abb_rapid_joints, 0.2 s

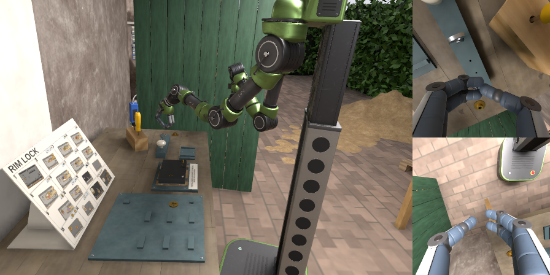R joints 37 0 138 -30 -107 -149, 325 -470 182, -1 0 -100, -8 100 0, 16, tips 0 -17 146, 12 16 147, -12 16 146. L joints -37 36 66 -22 -59 -151, 657 -154 92, 13 -3 -99, 97 -19 14, 0, tips 0 6 128, 12 -5 130, -12 -5 130. Torso joints 669. Base. Camera 65 1178 616, 23 -90 -37, -96 -27 6
T_ROB_R: MoveAbsJ [36.7,0.3,137.9,-30.4,-106.8,-148.6], vmax, fine, tool0;
T_ROB_R: g_MoveTo 15.6;
T_ROB_R: Set_thumb [0.0,-17.0,145.5];
T_ROB_R: Set_index [11.5,15.8,147.1];
T_ROB_R: Set_middle [-11.5,15.8,146.5];
T_ROB_L: MoveAbsJ [-36.6,35.8,66.3,-21.6,-59.0,-150.8], vmax, fine, tool0;
T_ROB_L: g_MoveTo 0.0;
T_ROB_L: Set_thumb [0.0,6.5,128.5];
T_ROB_L: Set_index [11.5,-4.8,130.0];
T_ROB_L: Set_middle [-11.5,-5.1,130.0];
Set_torso [668.6];
Set_base [0.0,0.0,0.0];

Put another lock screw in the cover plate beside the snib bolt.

T_ROB_R: MoveAbsJ [36.7,0.2,138.0,-30.4,-106.9,-148.6], vmax, fine, tool0;
T_ROB_R: g_MoveTo 15.5;
T_ROB_R: Set_thumb [0.0,-16.9,145.5];
T_ROB_R: Set_index [11.5,15.7,147.1];
T_ROB_R: Set_middle [-11.5,15.0,146.4];
T_ROB_L: MoveAbsJ [-36.0,29.1,78.2,-23.5,-65.3,-149.1], vmax, fine, tool0;
T_ROB_L: Set_thumb [0.0,6.7,128.3];
T_ROB_L: Set_index [11.5,-4.6,129.9];
T_ROB_L: Set_middle [-11.5,-5.5,129.6];
Set_base [-0.1,0.0,0.0];
